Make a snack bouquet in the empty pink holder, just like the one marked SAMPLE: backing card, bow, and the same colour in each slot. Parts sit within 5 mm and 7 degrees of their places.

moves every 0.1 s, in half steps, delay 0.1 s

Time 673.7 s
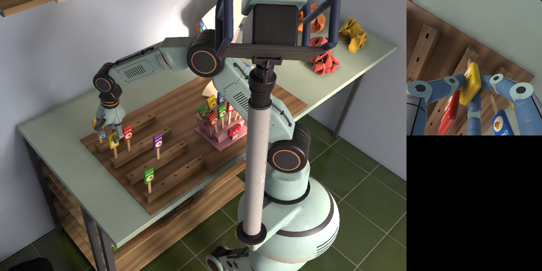C547 R432774498496600497431500573016t500480647i512507647m488507647e509669482

R500496500i495497500m504497500
R500482500i495497500m505497500
R502462499i499499499m505497499
R511440495i498499499m502499499
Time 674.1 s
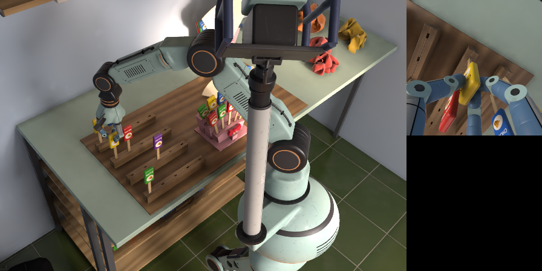C547 R432771498496600497431500573011t500479647i508505647m492505647e510667482

R525428493t500507497i492495495m507495495
R550428499498500501500t500513495i484491490m514491490
R573436507t500516493i481489487m518489487
R585446519496500502500i483490488
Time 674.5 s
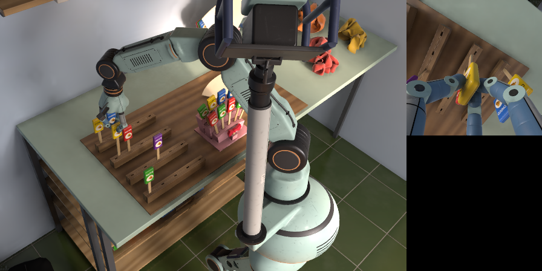C547 R438758498496600496431500573007t500480646i506504646m494504646e518660480

R590456530i483489487
R589462543496500500500
R586468549496500500500
R585472554496500500500
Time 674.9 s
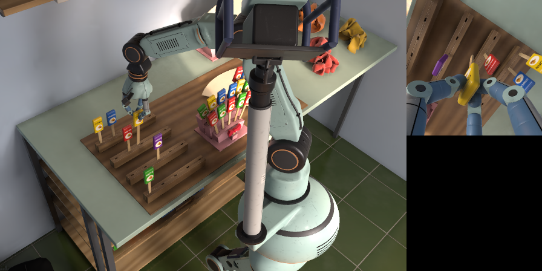C547 R459747505494600493431500573006t500481646i505504646m494504646e539648480

R585476558496500502500
R582480562496500502500
R581482564
R580484567497500499500
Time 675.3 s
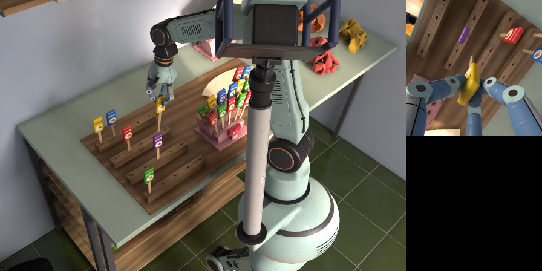C547 R474742516492599491431501573006t500481646i505504646m494504646e547645479

R580486567496500500500
R580488567496500502500
R579490568498500501500
R577492569497500499500
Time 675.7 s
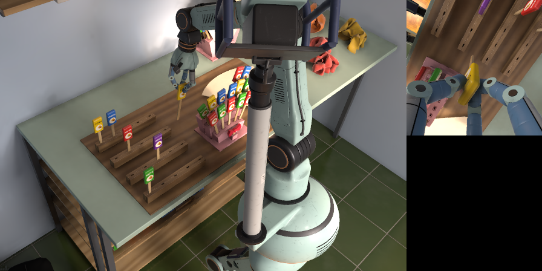C547 R494739532490599487431502573006t500481646i505504646m494504646e555643480

R578494570497500499500
R580496572498500501500
R581498569
R580498567498500501500
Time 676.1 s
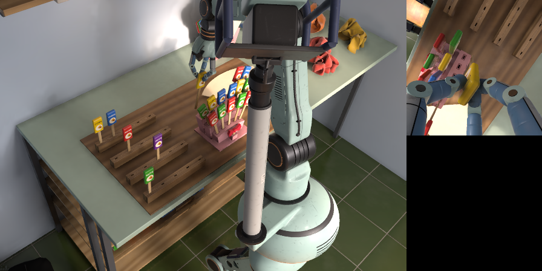C547 R511737547488598485431503573006t500481646i505504646m494504646e556644485

R580500565
R578502562
R572506553499500498500
R557510538
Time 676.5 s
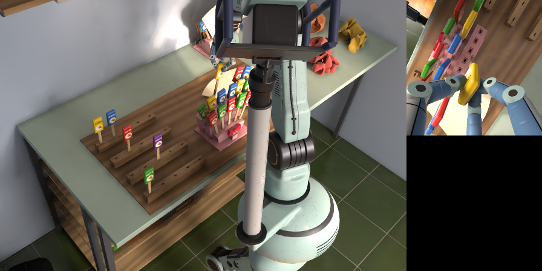C547 R528738561487598484431503573006t500481646i505504646m494504646e558647493

R537512523
R517510510
hold
hold
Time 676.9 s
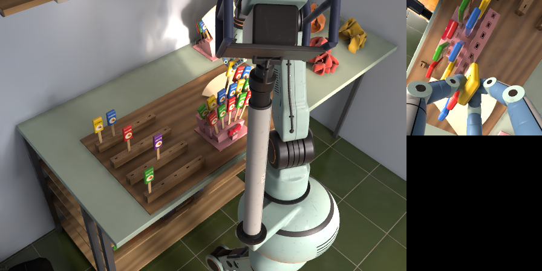C547 R535740565488598483431504573006t500481646i505504646m494504646e559648495

hold
R502506499
R504512498
R502512499
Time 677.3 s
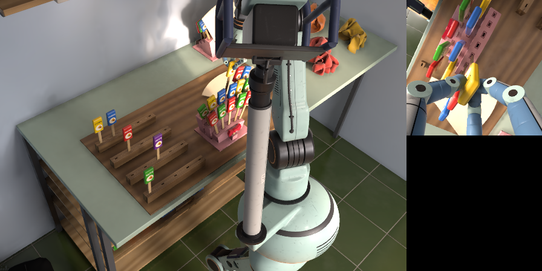C547 R535741565488598484431504573006t500481646i505504646m494504646e559648495

R500512500
R497516499
R497522497
R497524497
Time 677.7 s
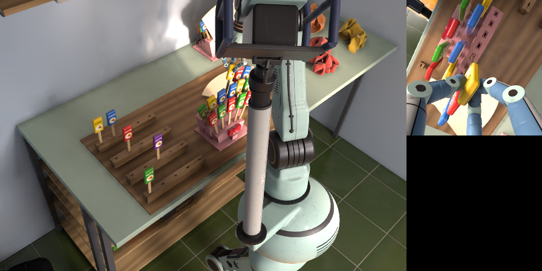C547 R535744565488598484431504573006t500481646i505504646m494504646e559648496

R497524497
R497520499
R497518499
hold
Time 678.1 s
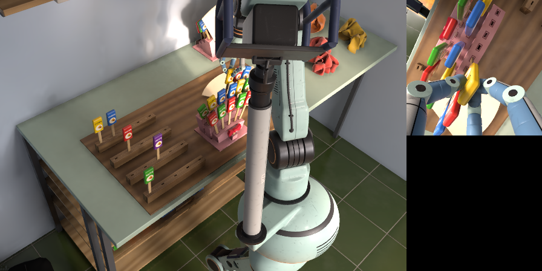C547 R534748564488598484431504573006t500481646i505504646m494504646e558649498

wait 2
Rt500511495i487492491m513492491
Rt500504498i495497497m505497497
Rt500499500i501500500m499500500
Rt500497500i503501500m497502500
Rt500495500i504502500m496502500
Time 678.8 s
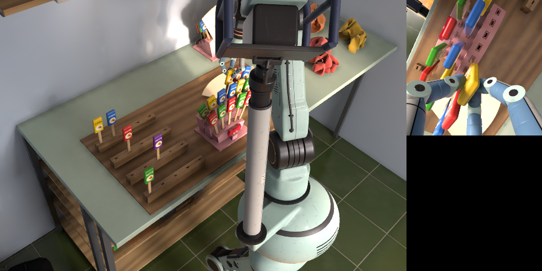C547 R534749564488598484431504573009t500479646i507504646m493504646e558649498

Rt500490500i514508500m486508500
Ri514508501
Rt500498500i511506501
Rt500505500
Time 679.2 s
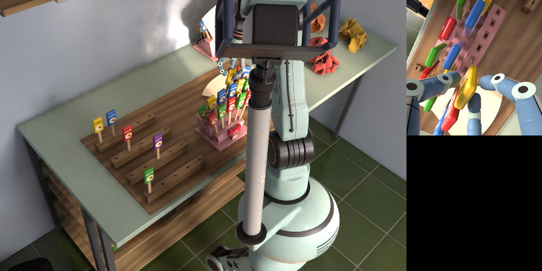C547 R534749564488598484431504573033t500470646i519511646m481511646e558649498

Rt500505500m498501501
R500496500
R501484502
R501472502
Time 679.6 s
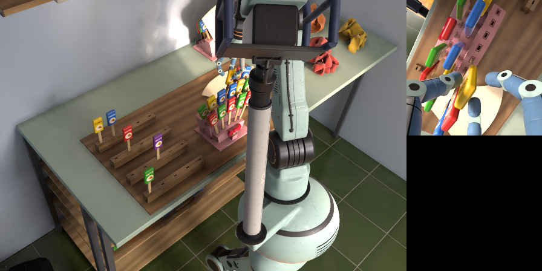C547 R534749564488598484431504573034t500475646i522513647m478513647e558649497

R492458488
R481450471
R462458445
R446474423501500497500
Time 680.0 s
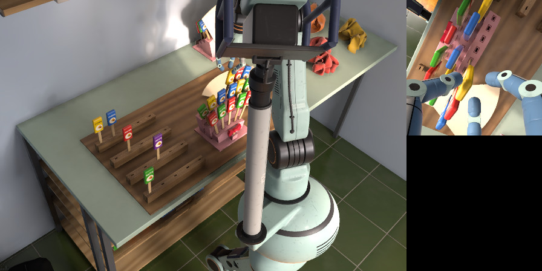C547 R532741562488598484431504573034t500475646i522513647m478513647e559647493

R437488412
R437496412502500499500
R438504411504500498500
R440510411504500498500
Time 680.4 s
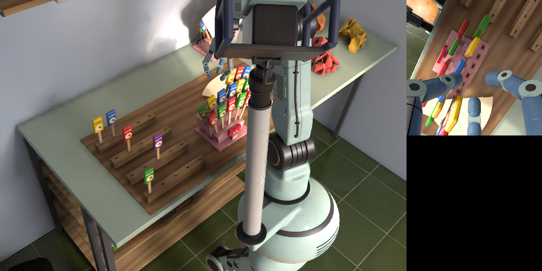C547 R518737542490599486431503573034t500475646i522513647m478513647e560642476

R439516409502500499500
R439520409502500499500
R441524412502500499500
R441526412502502499500
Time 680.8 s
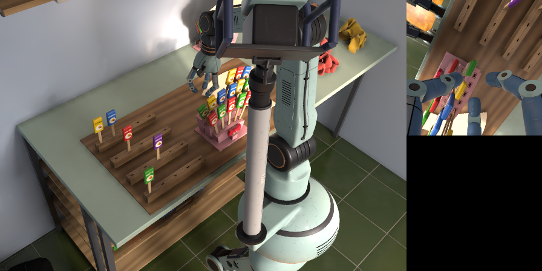C547 R506741522492599489431503573034t500475646i522513647m478513647e563640470

R443528412502502499500
R442530410502500499500
R443532412502500499500
R444532413502500499500
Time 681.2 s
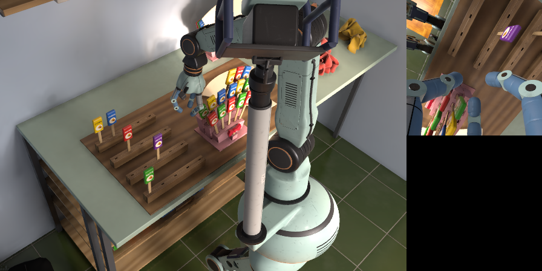C547 R493747503494600492432502573034t500475646i522513647m478513647e561640470

R443536412502500499500
R443536412502500499500
R444536413503500501500
R441536412
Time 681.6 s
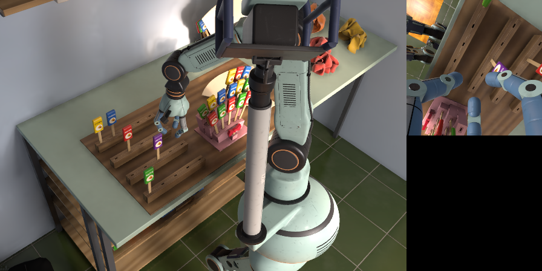C547 R482754484496600495432501573034t500475646i522513647m478513647e553642471

R444538413500502500500
R445540417
R454548431500500500500
R464554448
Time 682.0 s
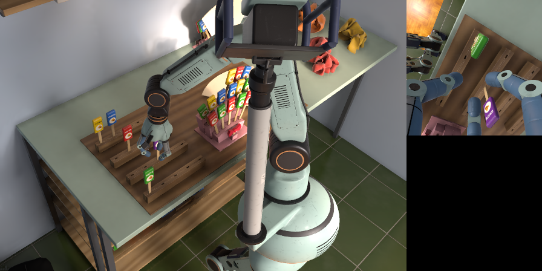C547 R470763466496600497432500574034t500475646i522513647m478513647e539646469

R481554471
R494548492
R500528500
hold
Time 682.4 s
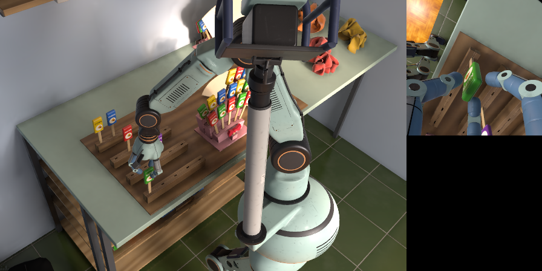C547 R467772461497600497432500574034t500475646i522513647m478513647e532649468

hold
hold
R497502503t500504500i496497500m505497500
R494502507500498500500
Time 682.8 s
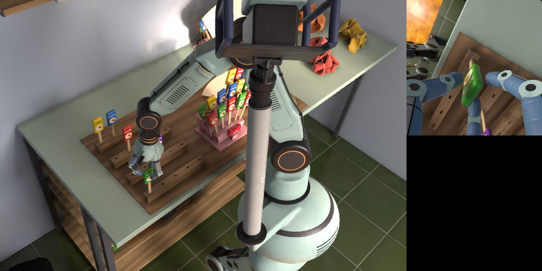C547 R467774461496600497432500574033t500475646i521512647m479512647e531650468

Rt500504500i496497500m505497500
Rt500504500i495498500m505497500
Rt500504500i495498500m505497500
Rt500505500i495498500m505497500
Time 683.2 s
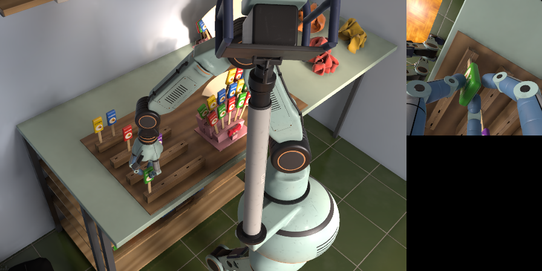C547 R466774462496600497432500573022t500480646i516509647m485509647e531650468

Rt500499500i495497500m505497500
Ri495497500m505497500
Ri495497500m506497500
Ri495497500m506496499
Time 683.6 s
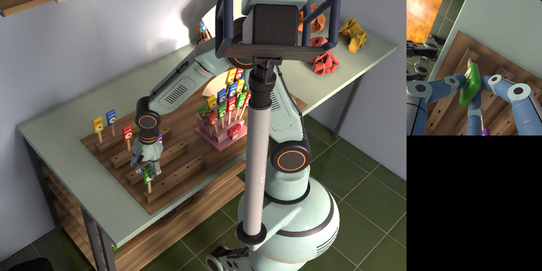C547 R466774462496600497432500573014t500479647i511507647m490506648e531650468

R500498500i495497500m506496499
R500482500i495497499m502499499
R499460503t500507498i493495495m508495495
R496438511t500513495i486492490m515491490
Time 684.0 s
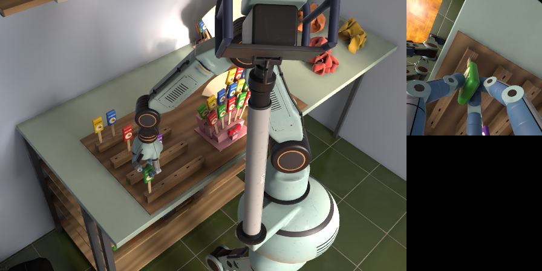C547 R466770462496600497432500573008t500479647i507504647m493504647e533648468

R492424521t500517492i482489485m520488485
R490420542i482490487m519489486
R487418559i482490487m519489486
R493422569
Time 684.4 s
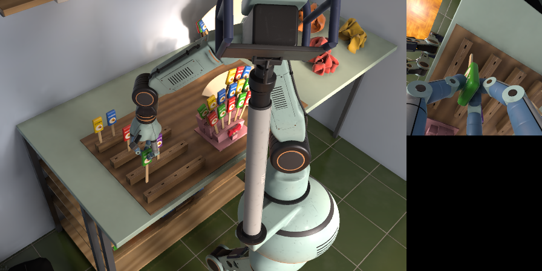C547 R464753470496600496432500573005t500481646i506503646m495503646e541645470

R500424572
R508426573
R518428575499500498500
R525432576
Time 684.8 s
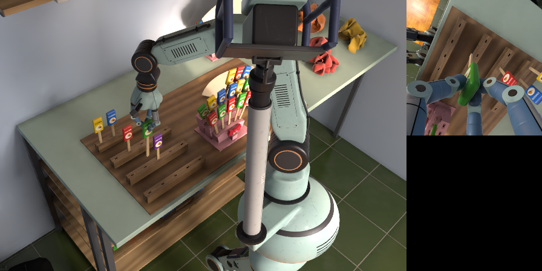C547 R465738484496600496432500573005t500481646i506503646m495503646e546644471

R532436578
R541442576
R548446577
R552454577501500497500
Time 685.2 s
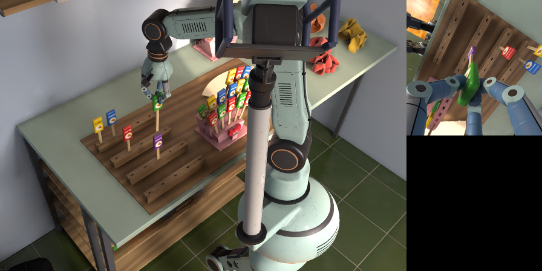C547 R474723503496600495432501573005t500481646i506503646m495503646e555642472

R556460576
R563466577
R568474575499500498500
R572484573
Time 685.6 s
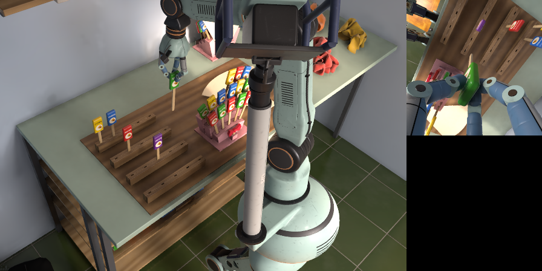C547 R485716517496600495432502573005t500481646i506503646m495503646e558641472

R573492575501500497500
R577504573
R578516570501500497500
R574526568
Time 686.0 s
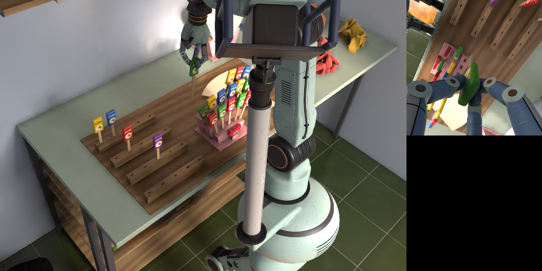C547 R503716535497600493431503573005t500481646i506503646m495503646e561641473

R574538568
R571550565501500497500
R564560559
R553568551501500497500
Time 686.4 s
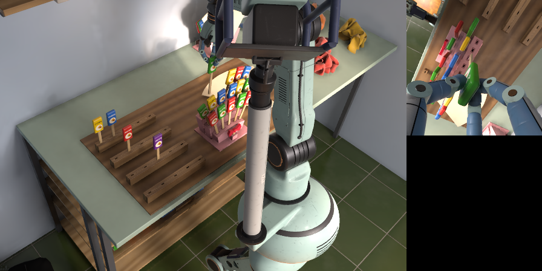C547 R518725549497600493431503573005t500481646i506503646m495503646e560642478

R543570542
R528560529
R515544519
R506524508
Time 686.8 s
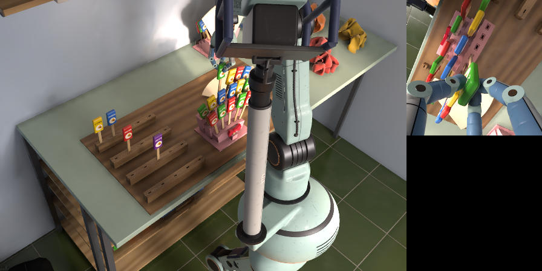C547 R525738556498600493431504573005t500481646i506503646m495503646e558644485

R503510501
hold
hold
hold
R499502503
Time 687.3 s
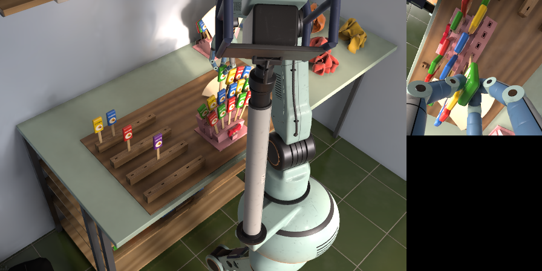C547 R525739556498600494431504573005t500481646i506503646m495503646e558644485

R498502505
R501502506
R500502504
R501506502
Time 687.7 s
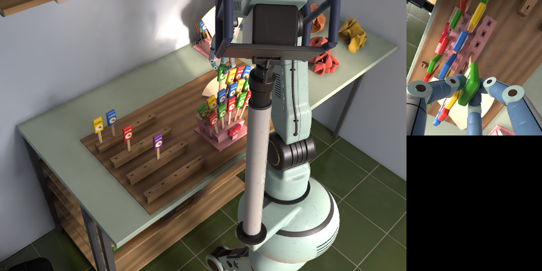C547 R525739557498600494431504573005t500481646i506503646m495503646e557645486

R500512500
R499516498
R499520498
R500524496502500499500
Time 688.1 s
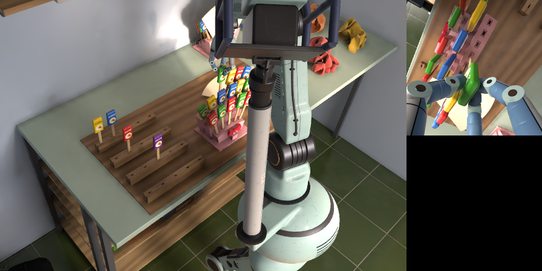C547 R525742557498600494431504573005t500481646i506503646m495503646e557645487

R500524496504500500500
R498520496
R501518497
R500510500
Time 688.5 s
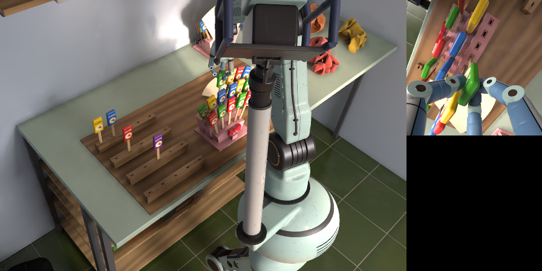C547 R525746556498600495431502573005t500481646i506503646m495503646e557645487

hold
hold
hold
Rt500508497i491495494m510494494
Rt500501500i499500500m501500500
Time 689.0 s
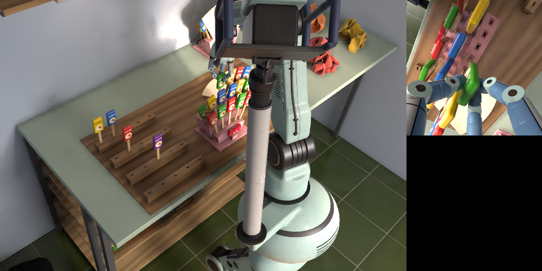C547 R525748556498600496431502573005t500481646i506503646m495503646e556645487

Rt500498500i502501500m498501500
Rt500496500i503502500m496502500
Rt500490499i513507499m486507499
Rt500489500i513507500m486508500
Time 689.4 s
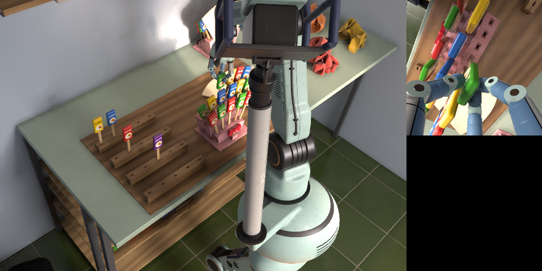C547 R525748556498600496431502573013t500477647i509505646m492505647e556645487

Rt500495500
Rt500503500i506503501m494503500
Rt500506500
R500498500
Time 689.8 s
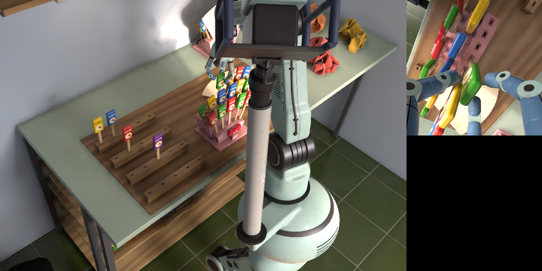C547 R525748556498600496431502573035t500472646i521512646m479512647e556645487

R500490500
R500478500
R489468496
R469462490
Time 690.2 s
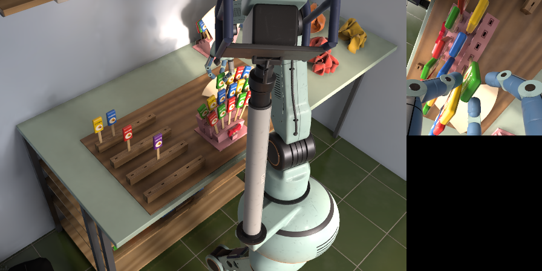C547 R525744556498600496431502573034t500475647i521512647m479512646e557644486

R443474480
R416494470
R403510464
R399516464
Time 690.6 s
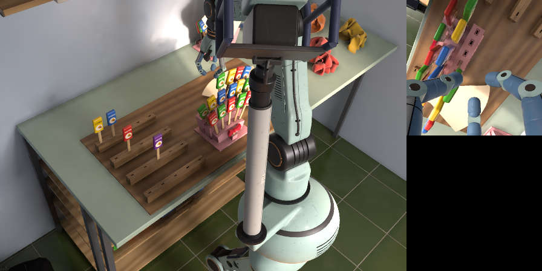C547 R511741551499600496431502573034t500475647i521512647m479512646e553645485

R396516463
R396518463
R398520462500500504500
R398522462
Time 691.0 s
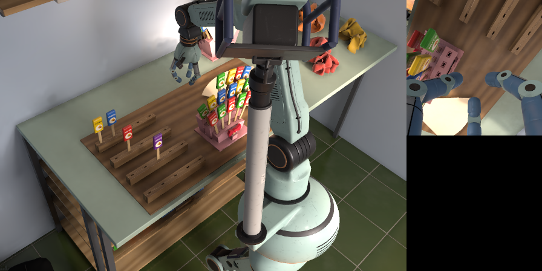C547 R488744543499600496431502573034t500475647i521512647m479512646e545649488

R399522464
R396522463
R399524464
R399526464
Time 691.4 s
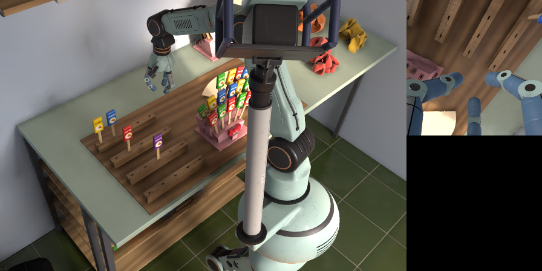C547 R469748535498600496431502573034t500475647i521512647m479512646e536653490

R399526464
R399526464500500504500
R400526463
R398528462
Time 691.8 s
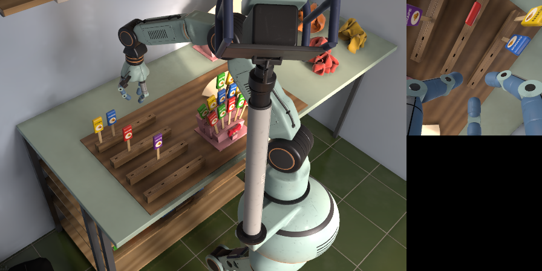C547 R445754526497600496432501573034t500475647i521512647m479512646e518665491

R400532463
R401534465
R412542469
R428554477
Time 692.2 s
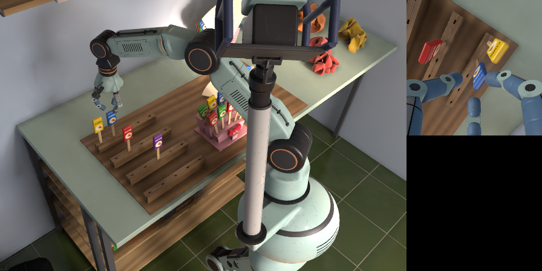C547 R423761518497600496431501573034t500475647i521512647m479512646e503680490

R454558485
R480552496
R496536500
R503518501501500502500
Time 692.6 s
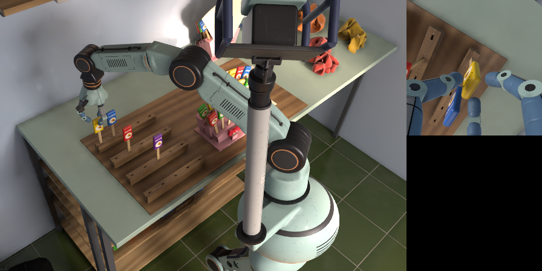C547 R415772515497600496431501573034t500475647i521512647m479512646e497689490

hold
hold
hold
R497498503t500505500i495497500m504498500
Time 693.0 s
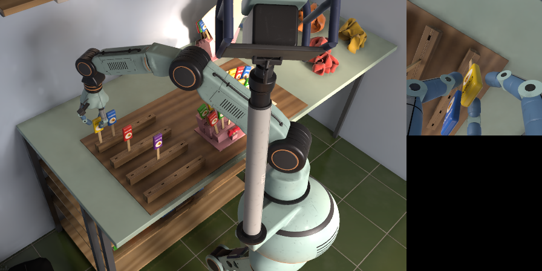C547 R415774516496600496431500573034t500475647i521512647m479512646e497688490

R496498506
Rt500505500m504498500
Rt500505500i495497500m504498500
Rt500505500i495497500m504498500
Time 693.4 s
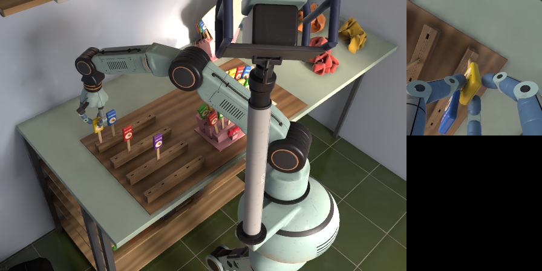C547 R415774516496600496431500573023t500480647i516509647m483510646e497689491

Rt500499500i495497500m504498500
R498500501t500499500i495497500m504497500
Ri495497499m504497500
Ri495497499m504497500
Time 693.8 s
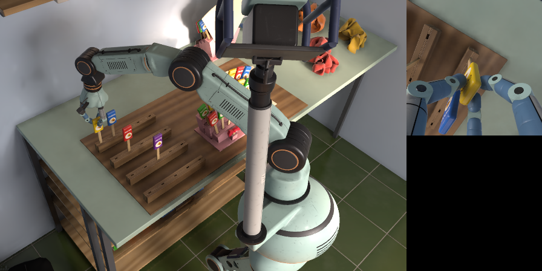C547 R415774516496600496431500573016t500480647i512507647m487508647e497689491

Ri495497499m504498500
R500498500i495497500m504498500
R500482500i495497500m505497500
R502462499m505497500
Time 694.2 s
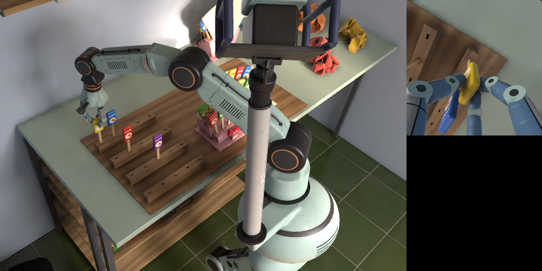C547 R415772516496600496431500573010t500479648i507505648m491505647e497689491

R515442495m505497500
R533434492t500508497i492494495m507496496
R563442489t500514494i485491489m513492490
R588458491501500497500t500518491i479488484m519489485
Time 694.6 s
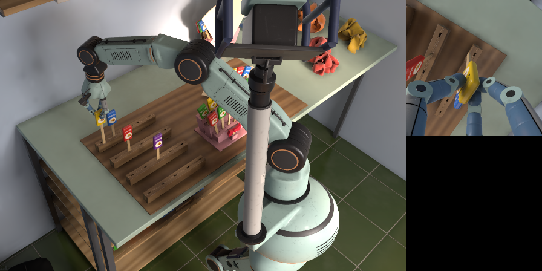C547 R422760515496600497431500573007t500480647i506504647m494504647e505677489

R598466500502500495500m518489486
R599470511502500495500t500517492
R599474519502500495500
R599476526501500493500
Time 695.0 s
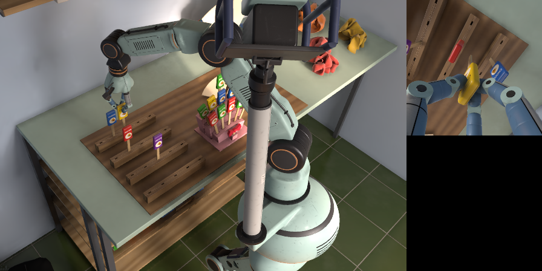C547 R443753517498600498431500573005t500481647i505504647m494503646e521661487

R599478535503500492500
R596480538503500492500
R595480541501500493500
R596478543501500493500
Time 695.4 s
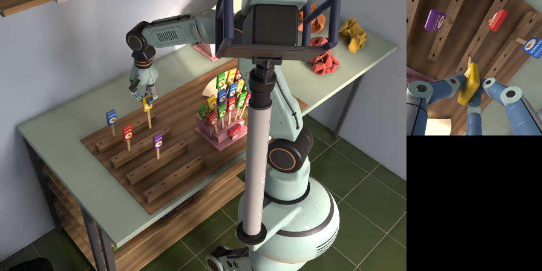C547 R465749525502600500431502573005t500481647i505504647m494503646e534652486

R594478543504500494500
R592480544504500494500
R593480546502500495500
R595480545502500495500
